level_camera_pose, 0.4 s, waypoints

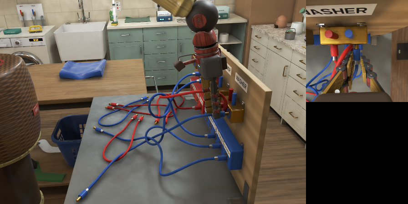R 170 397 744, 18 98 1, 9 0 -100, 16. Base. Camera 664, -2 44 90, 100 4 0
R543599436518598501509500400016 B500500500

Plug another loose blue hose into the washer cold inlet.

R546599437522597493509491401000
